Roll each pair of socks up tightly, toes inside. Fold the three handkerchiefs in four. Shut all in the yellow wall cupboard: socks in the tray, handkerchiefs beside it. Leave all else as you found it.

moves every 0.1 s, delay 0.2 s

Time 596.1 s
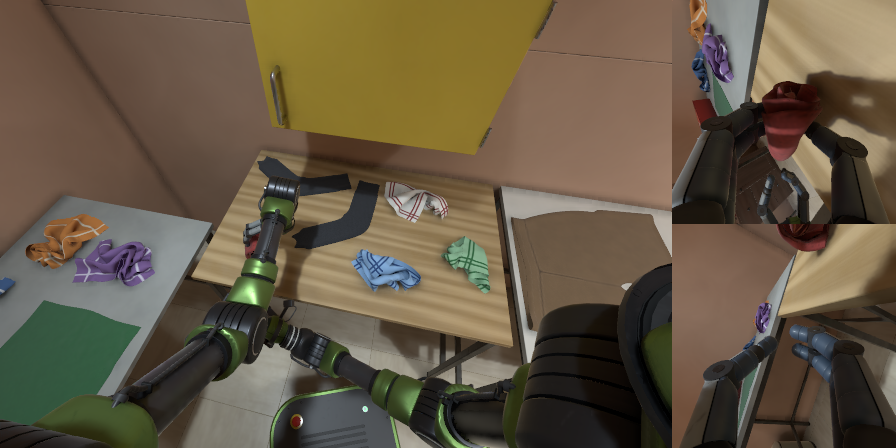C555 R437699320421514560539587530014t500484646i512515647m488516646e549659253 L437689367427567487566575511018t500518645i512483646m488483647e452643287 E491554

L491496519500510500500
L490498518500510500500
L489501517500509500500
L488504516500508500500
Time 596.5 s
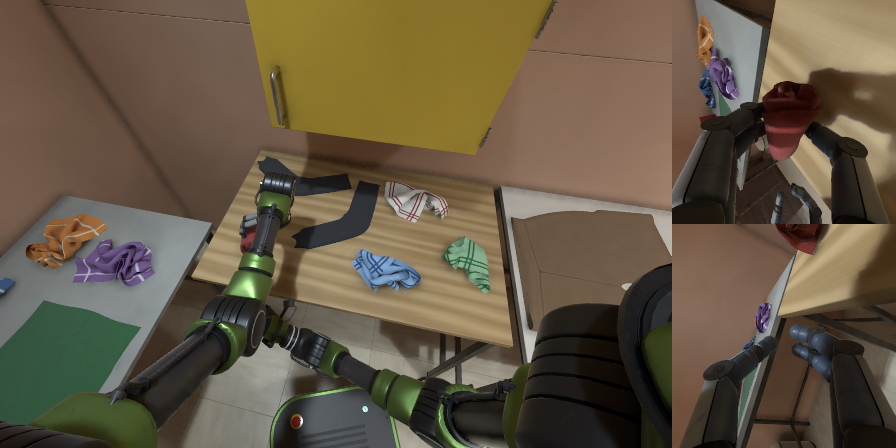C555 R437699320421514560539587530014t500484646i512515647m488516646e549659253 L434687373425566495566575504018t500518645i512483646m488483647e451641289 E491554

L488506516501508500500
L488507514501507500500
L487508511500507500500
L486507508500506500500
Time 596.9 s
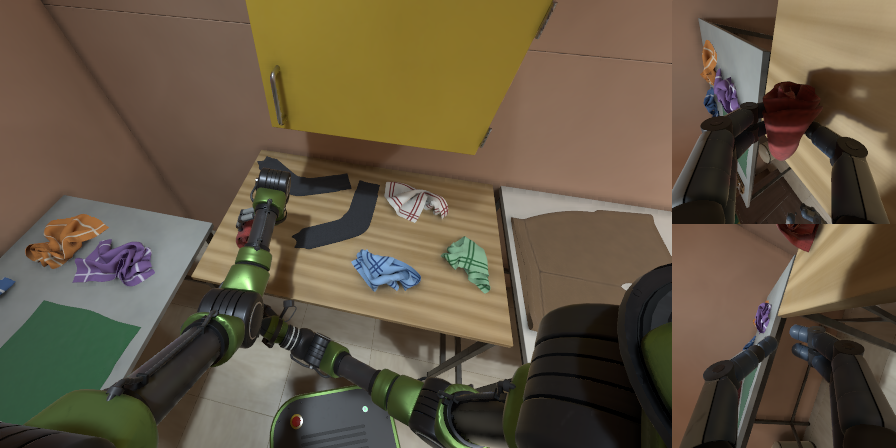C555 R437699320421514560539587530014t500484646i512515647m488516646e549659253 L430689379425566502566575498018t500518645i512483646m488483647e450639292 E491554

L486507506
L486506504
L485506503
L485506501
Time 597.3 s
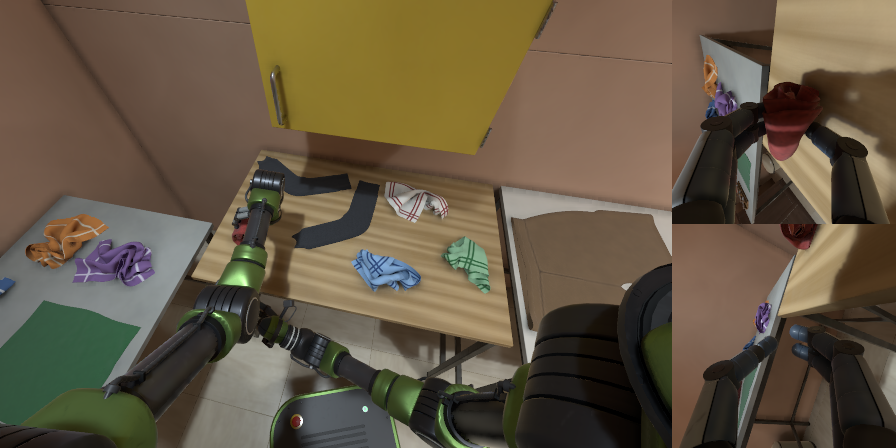C555 R437699320421514560539587530014t500484646i512515647m488516646e549659253 L426691383426566507566575493018t500518645i512483646m488483647e448638293 E491554

L486506500
L488505499
L492503498
hold
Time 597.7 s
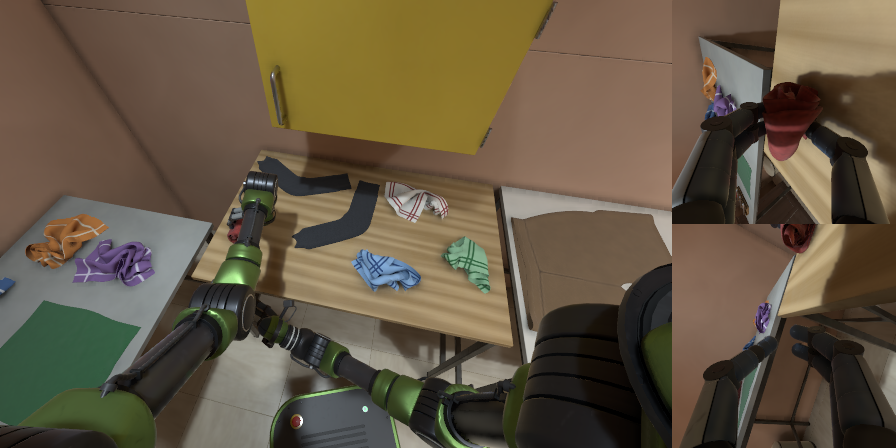C555 R437699320421514560539587530014t500484646i512515647m488516646e549659253 L421694384426566508566575493018t500518645i512483646m488483647e446637294 E491554

hold
hold
hold
hold
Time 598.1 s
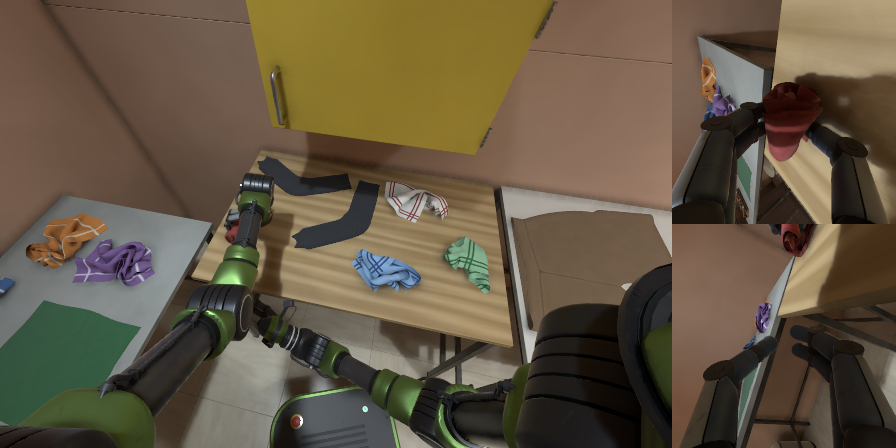C555 R437699320421514560539587530014t500484646i512515647m488516646e549659253 L419695383426566508566575493018t500518645i512483646m488483647e445638294 E491554

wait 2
L501498499500501494500
L502497499499501489500
L502496499498500484500
L503496499498500483500
L503496499498500482500t500501500i500499500m500499500
L503497499498500483500t500503500i500497500m500497500
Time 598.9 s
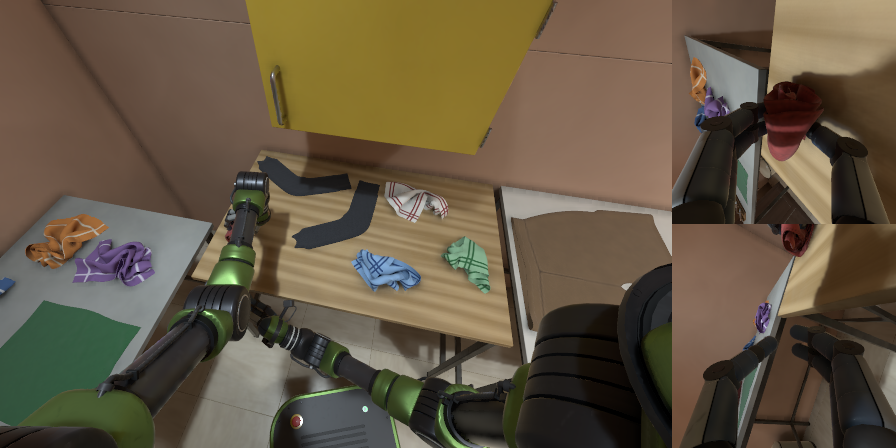C555 R437699320421514560539587530014t500484646i512515647m488516646e549659253 L419694383432573508573568492018t500518645i512483646m488483647e444638294 E491554

L503497499499500485500t500508500i500492500m500493500
L504497499499500487500t500504500i500496500m500496500
L504497499499500489500t500507500i500493500m500493500
L504497499499500490500t500504500i500496500
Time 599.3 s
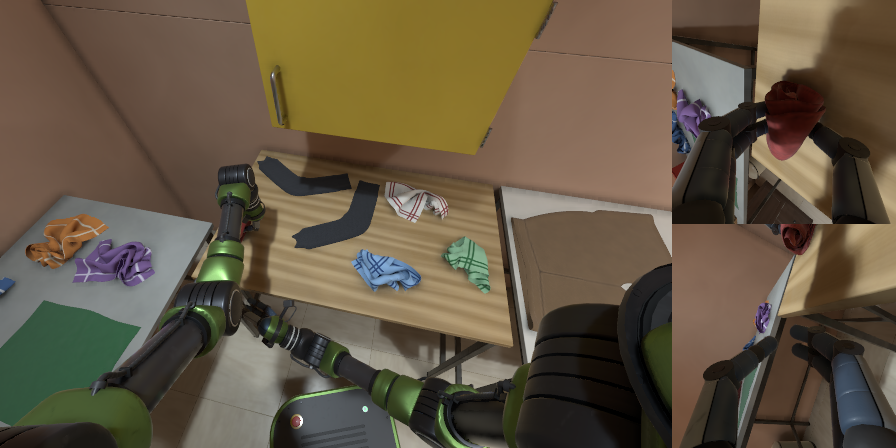C555 R437699320421514560539587530014t500484646i512515647m488516646e549659253 L421694383448585506585553490024t500521645i512480646m488480647e440637295 E491554

L504497498499500490500t500505500i500495500m500495500
L504497498499500490500t500503500i500496500m500496500
L504497499499500490500t500503500i500496500m500496500
L503497499499500491500
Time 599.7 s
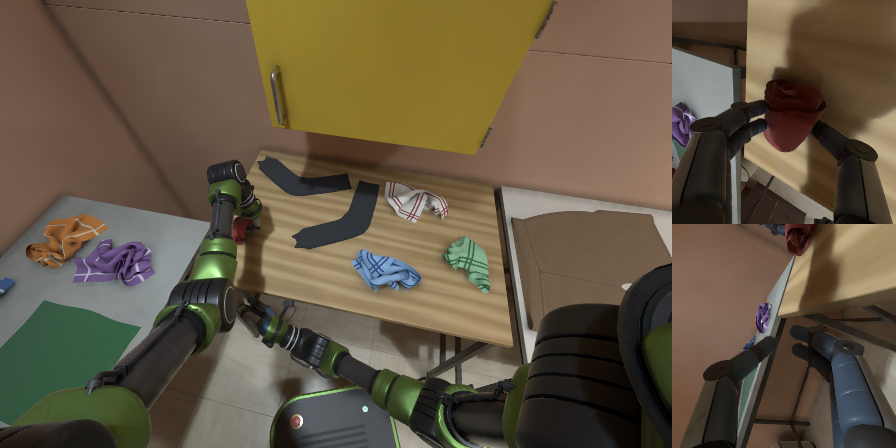C555 R437699320421514560539587530014t500484646i512515647m488516646e549659253 L422693383459591505590542490037t500528645i512474646m488474647e437636296 E491554

L503495499499500491500t500502500
L502493498499500492500t500504500i500496500m500497500
L501491499499500492500i500497500m500497500
L501490499499500493500
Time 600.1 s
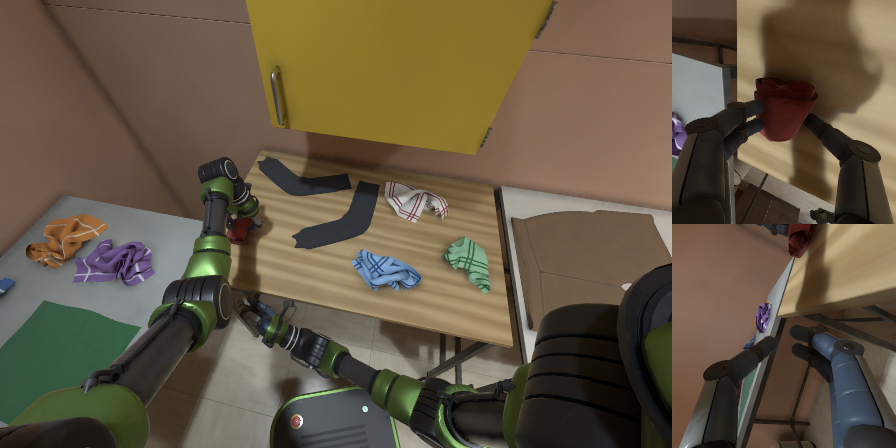C555 R437699320421514560539587530014t500484646i512515647m488516646e549659253 L423693383469595504594532489044t500531645i512470647m488470647e435635297 E491554

L501490499499500492500
L501489499499500493500
L500486499499500493500
L499482499499500493500
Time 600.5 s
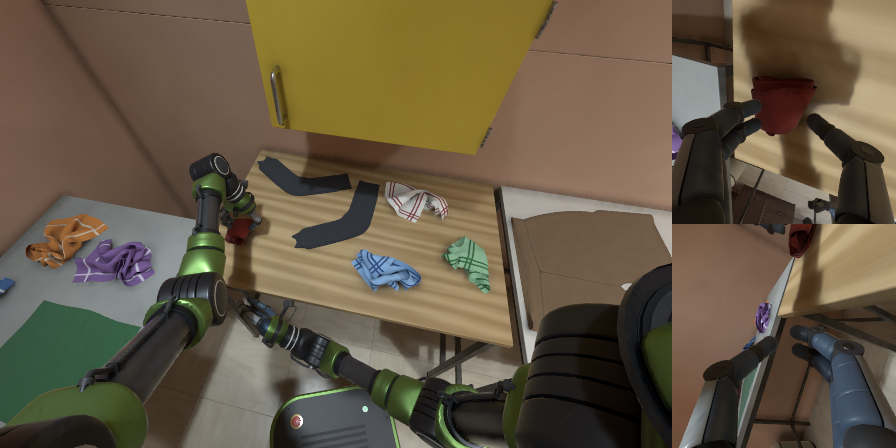C555 R437699320421514560539587530014t500484646i512515647m488516646e549659253 L424690383477597503597523489050t500534645i512468647m488467647e433634298 E491554

L498480499499500493500
L497479499500500493500
L498478500500500493500
L498479500499500494500
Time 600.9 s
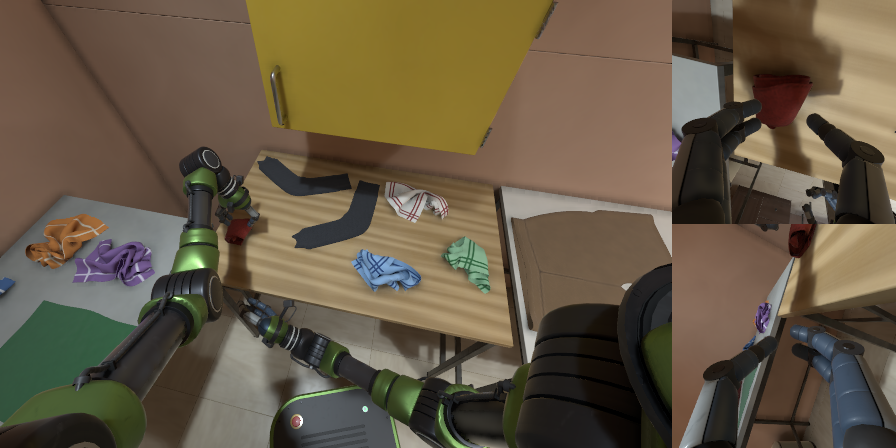C555 R437699320421514560539587530014t500484646i512515647m488516646e549659253 L424685383485599502598515489050t500534645i512467647m488467647e431632299 E491554

L498485499499500496500
L499492499
hold
hold
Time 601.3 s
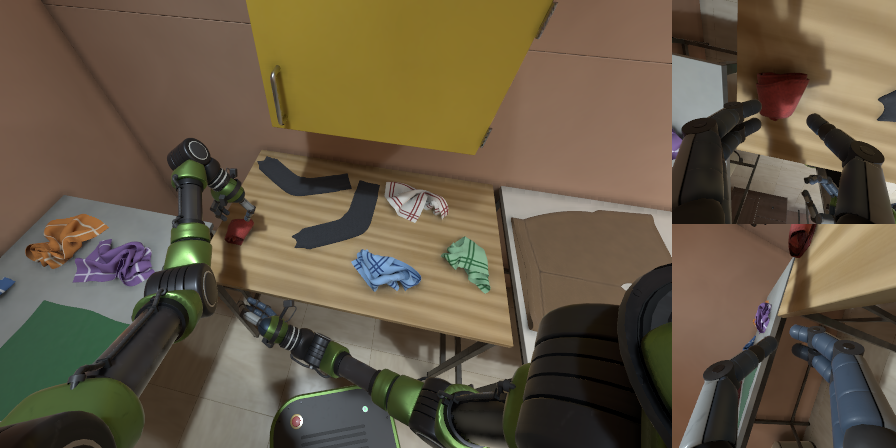C555 R437699320421514560539587530014t500484646i512515647m488516646e549659253 L423679383492600501599508489050t500534645i512467647m488467647e429630300 E491554

hold
L501499499
hold
L502499499
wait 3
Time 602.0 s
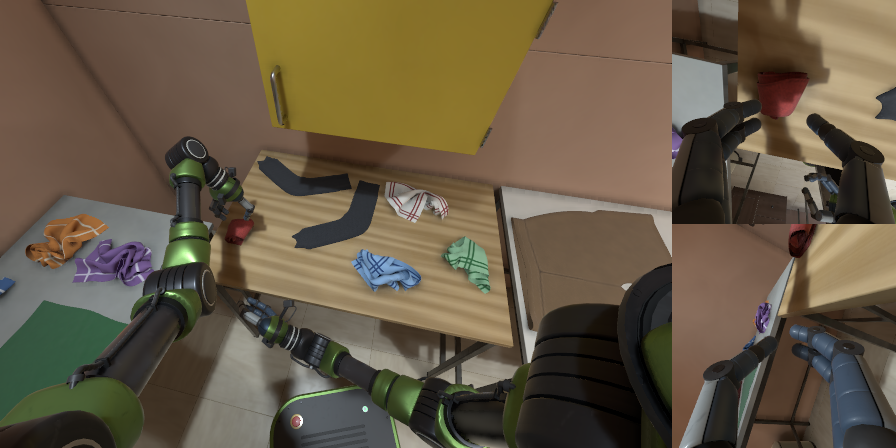C555 R437699320421514560539587530014t500484646i512515647m488516646e549659253 L423678383493600501599507489050t500534645i512467647m488467647e429630300 E491554

L512499499500497499500
L523499500500494499500
L534500500500491498500
L538500500500490498500
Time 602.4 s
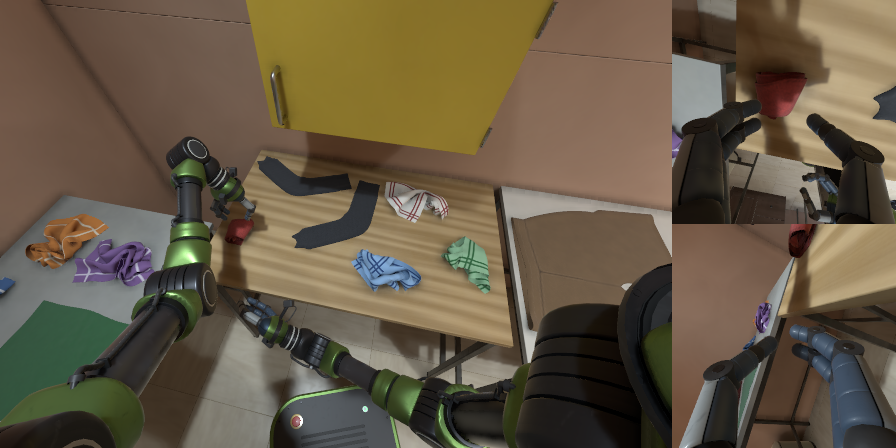C555 R437699320421514560539587530014t500484646i512515647m488516646e549659253 L425678383493600501599507490050t500534645i512467647m488467647e429630300 E491554

L540502499501490498500
L541502499501489498500
L542504498501489498500
L543505498500488498500
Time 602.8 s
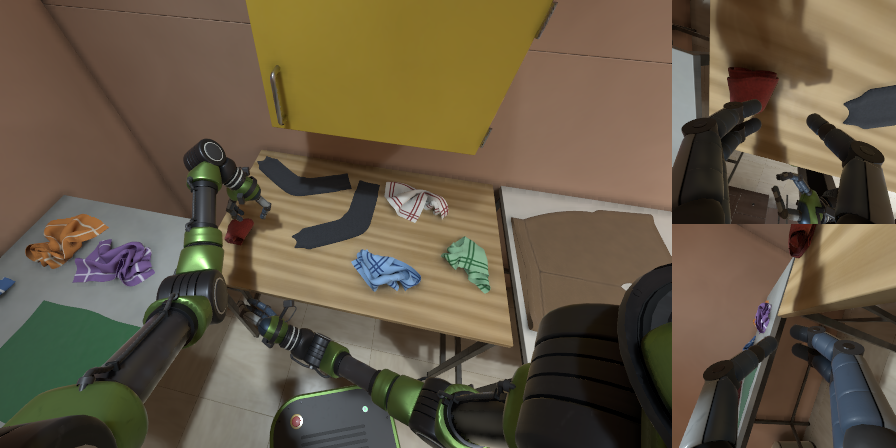C555 R437699320421514560539587530014t500484646i512515647m488516646e549659253 L437678383495600500600505501050t500534645i512467647m488467647e433633298 E491554

L543506497500488497500
L542507497500487497500
L541508496501487497500
L540509495501488498500
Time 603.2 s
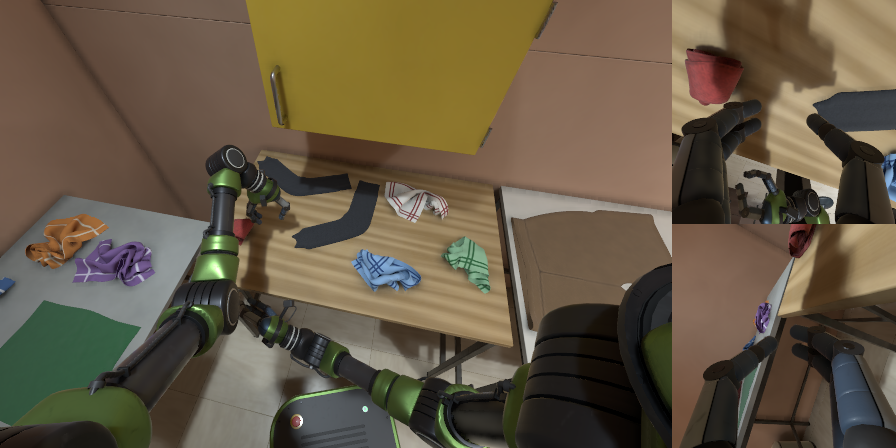C555 R437699320421514560539587530014t500484646i512515647m488516646e549659253 L451680383498600499599503515050t500534645i512467647m488467647e439636295 E491554

L540511494501491498500
L539513493501494499500
L538518493
L535522493
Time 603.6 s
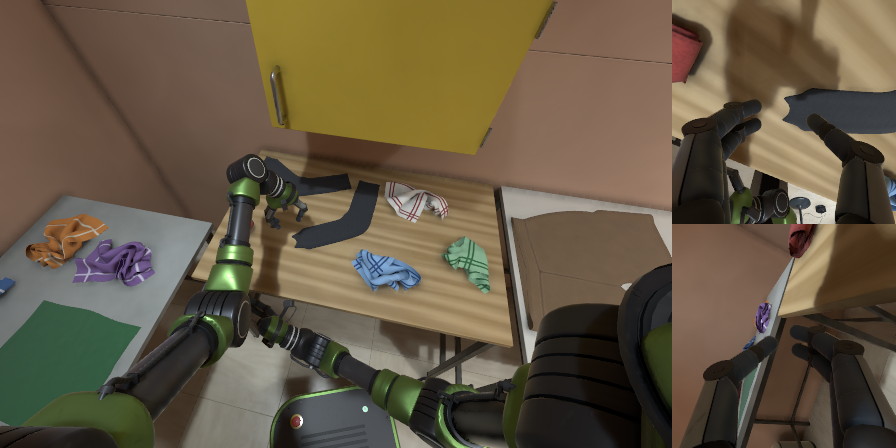C555 R437699320421514560539587530014t500484646i512515647m488516646e549659253 L464684382500600500596500527050t500534645i512467647m488467647e444640291 E491554

L530526493500499500500
L524527494
L518528495
L512527497
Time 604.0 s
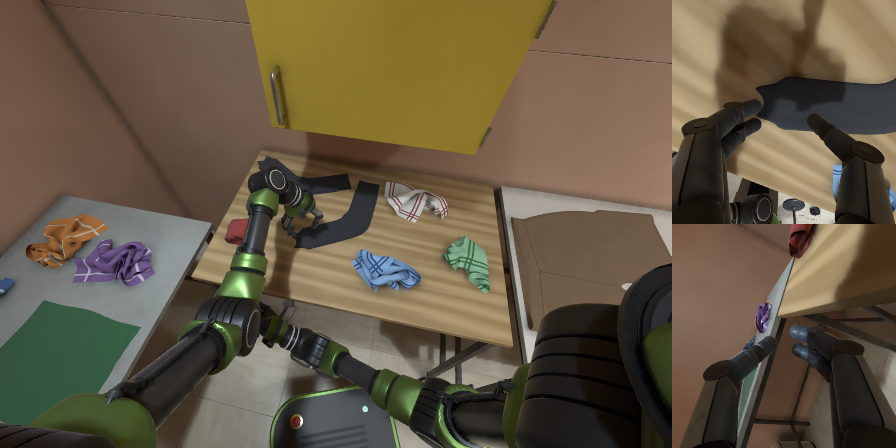C555 R437699320421514560539587530014t500484646i512515647m488516646e549659253 L475691380500600500596500529050t500534645i512467647m488467647e449641289 E491554

L507519497
L503510498
hold
hold
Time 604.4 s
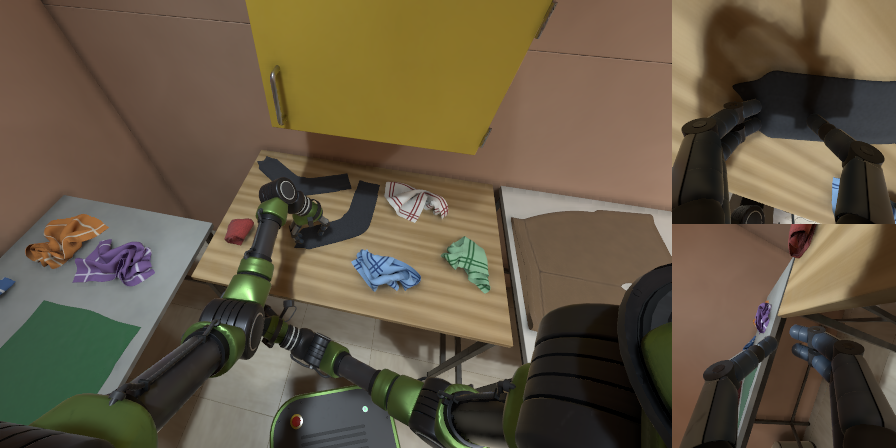C555 R437699320421514560539587530014t500484646i512515647m488516646e549659253 L479699379500600500596500530050t500534645i512467647m488467647e451642288 E491554

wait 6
L499500499
L499501499
L500503499
L500503499
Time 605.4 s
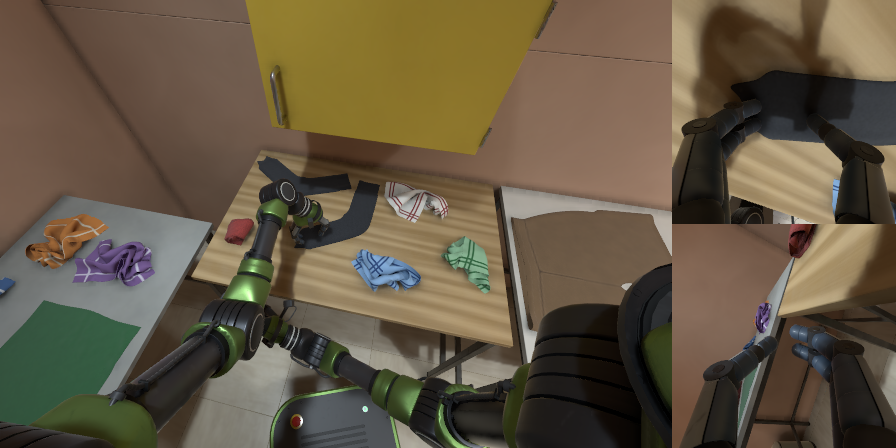C555 R437699320421514560539587530014t500484646i512515647m488516646e549659253 L479700379500600500596500529050t500534645i512467647m488467647e451642288 E491554

L500503500
L500504500
L500504497
L499504494
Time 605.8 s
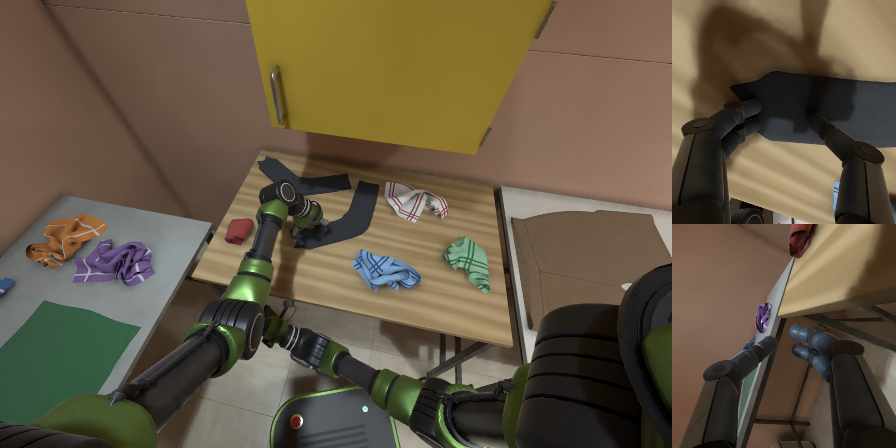C555 R437699320421514560539587530014t500484646i512515647m488516646e549659253 L479701379500600500596500530050t500534645i512467646m488467647e450642288 E491554

L497503490
L496503487
L495503484i500498501
L495502484
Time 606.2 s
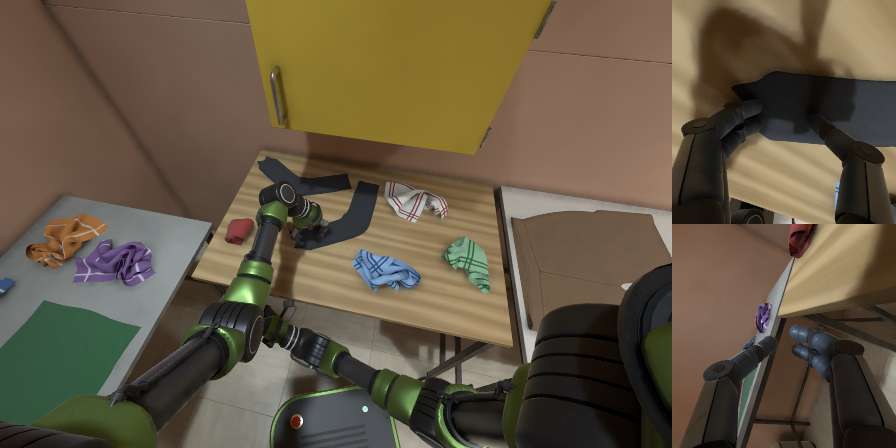C555 R437699320421514560539587530014t500484646i512515647m488516646e548659253 L479701378500600500596500529049t500534645i512468646m488468646e450643287 E491554

L494503483m500498501
L494503484t500500501m500497501
L494503484
L493503484i500497501
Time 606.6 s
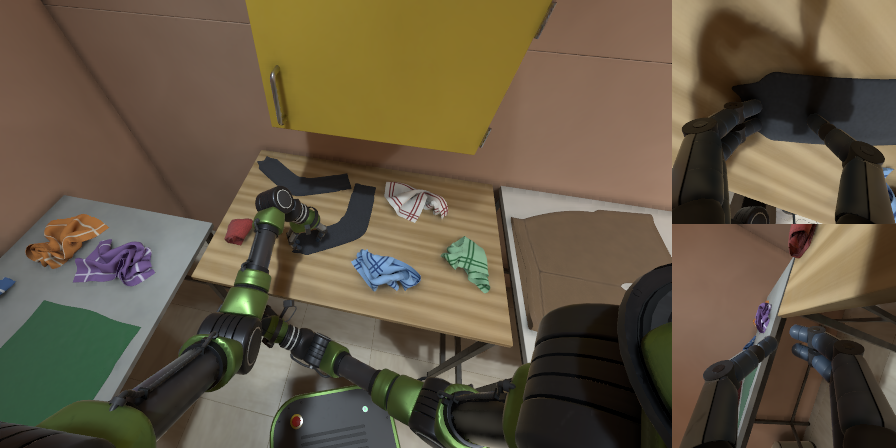C555 R437699320421514560539587530014t500484646i512515647m488516646e548659253 L477701373500600501596500529049t500534645i512468646m488468646e449646282 E491554

L493503484t500499500
L493503484
L493503484
L492503485m500497501
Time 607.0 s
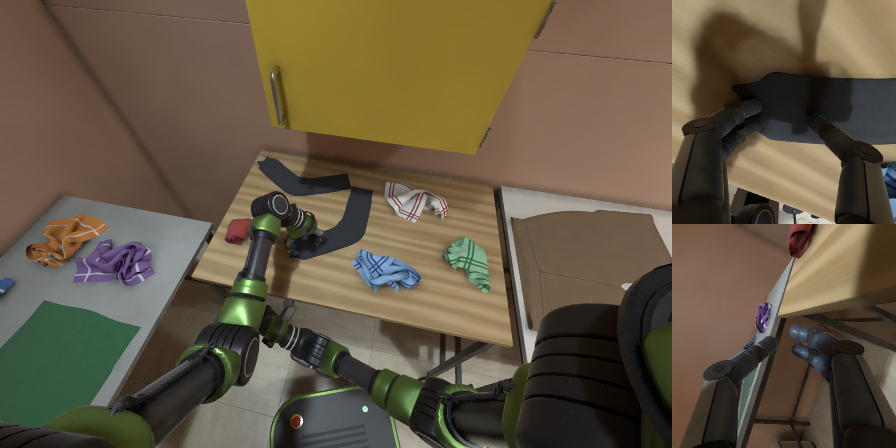C555 R437699320421514560539587530014t500484646i512515647m488516646e548659253 L475701369500600501596500529050t500534646i512467647m488468647e448648278 E491554

L491503486m500497500
L490503486i500497500
L489503487m500497500
L488503487
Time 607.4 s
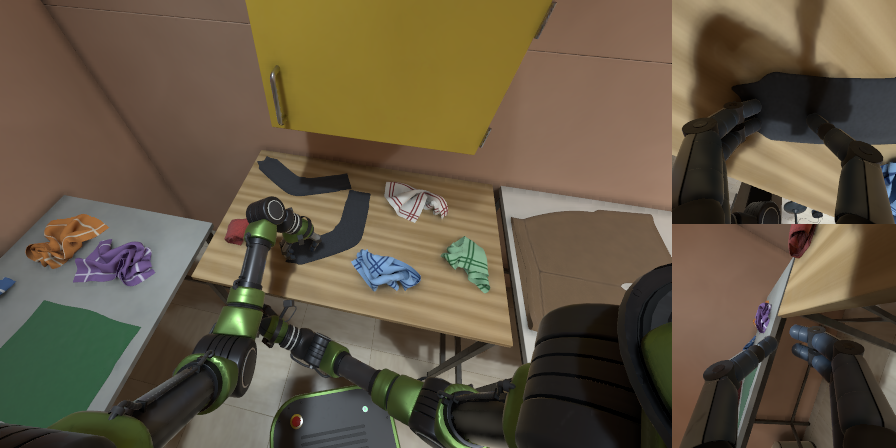C555 R437699320421514560539587530014t500484646i512515647m488516646e548659253 L472701365500600501596500529050t500534646i512467647m488467647e447650274 E491554

L487503488i500497501
L486503490
L486503491t500500499
L486503491
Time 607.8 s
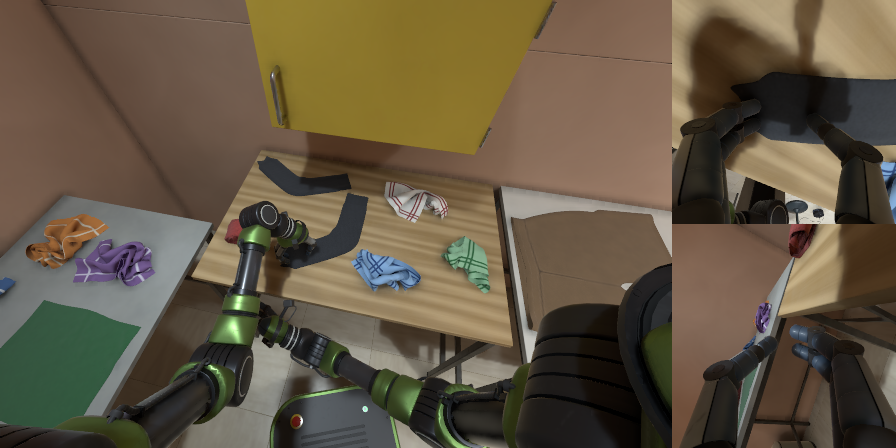C555 R437699320421514560539587530014t500484646i512515647m488516646e548659253 L469701361500600501596500529050t500534646i512467646m488466646e446652270 E491554

L486503492m500498501
L485503492
L485502493
L486502494m500498501
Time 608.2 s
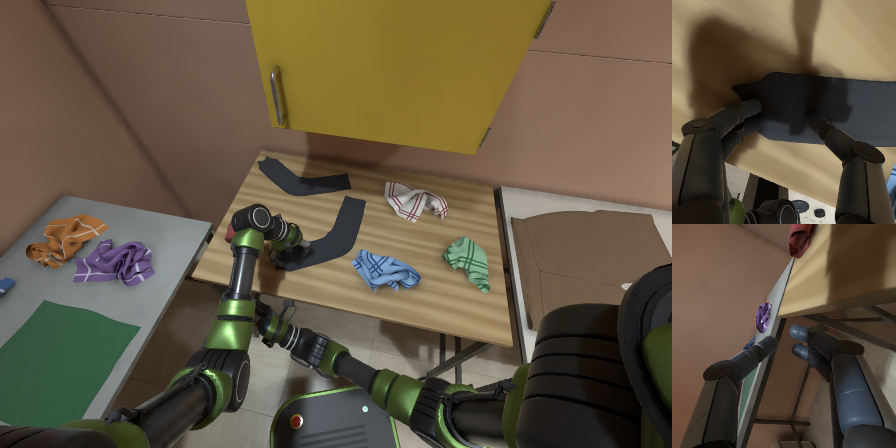C555 R437699320421514560539587530014t500484646i512515647m488516646e548659253 L464701359500600500596500529050t500534645i512467646m488467646e444653268 E491554

L489503495t500500501
hold
hold
hold
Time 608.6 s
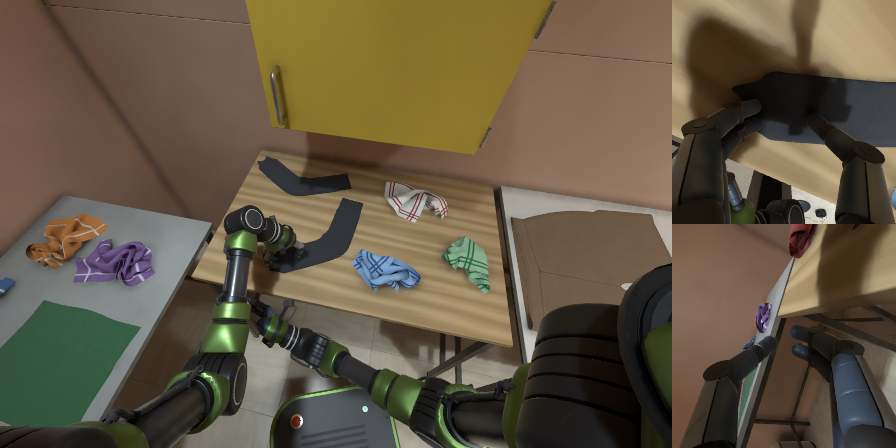C555 R437699320421514560539587530014t500484646i512515647m488516646e548659253 L460701358500600500596500529050t500534645i512467647m488467647e443654266 E491554

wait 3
L498493498
L497484498
L496477498501501499500t500499499
L495476498503503499500i500500499m500501499
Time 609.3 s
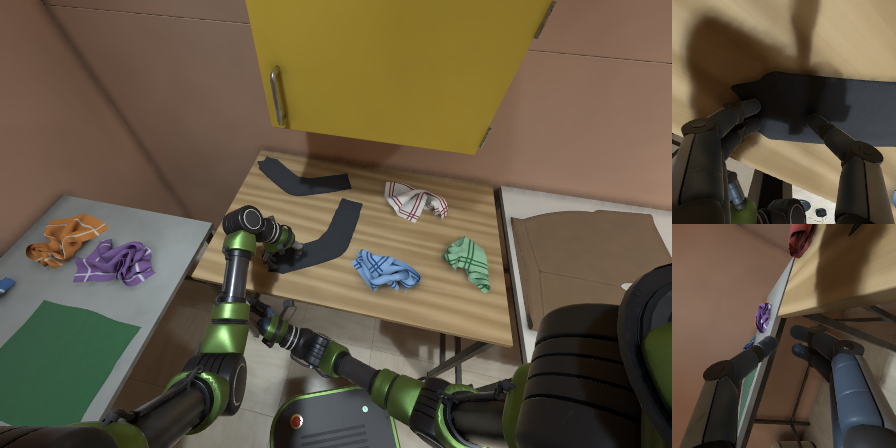C555 R437699320421514560539587530014t500484646i512515647m488516646e548659253 L460700357500600500596500529051t500534646i512466647m488466647e443654266 E491554

L492479498505506500500t500496499i500504499m500504499
R500499498i500501500 L489482498507508500500t500498500m500504499
R500499493501496496500 L485484499508510501500i500502500m500502500
R501499488503491492500t500499500m500501500 L482485500509510501500t500496500i500504500m500504500
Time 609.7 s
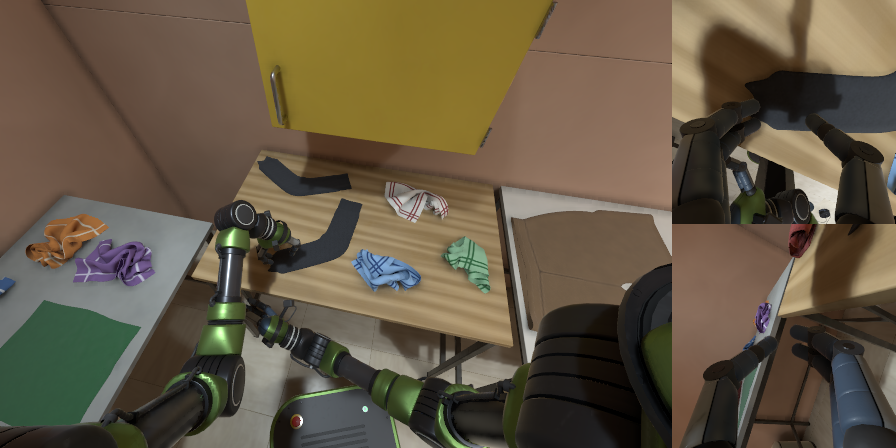C555 R437699320421514560539587530014t500484646i512515647m488516646e549659253 L458693357501600504597498526048t500532645i512466646m488467647e443654265 E491554

R504498485504487487500 L478486501510511501500t500500501i500501500m500501500
R507498485505487485500t500498500i500501500 L474487502510511500500t500497500i500503500m500503500
R509495489505488484500t500499500 L469488502510512500500i500503500m500503500
R511493492506489484500t500499500i500501500m500501500 L466489503510512500500i500502500m500502500
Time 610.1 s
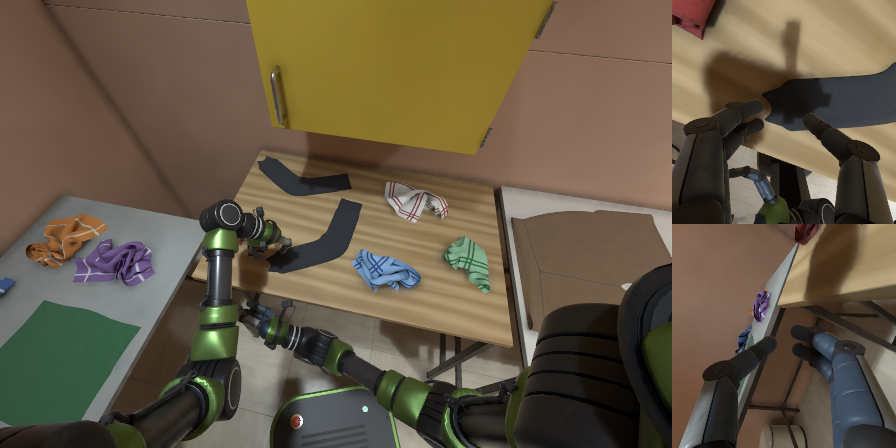C555 R438699316417520553543582537016t500483646i512516647m488516647e552659251 L452688357501599514599497514043t500530645i512469646m488470647e441654264 E491554

R511487498508491483500 L462490504510511501500t500494499i500504499m500504499
R511482504509493483500t500499500i500501500m500501500 L459491505510511501500t500500501i500501500m500501500
R511474511511495483500 L457493505509511501500t500498500i500503500m500503500
R510468517512496484500t500499500i500501500m500501500 L455495506509511501500t500499501
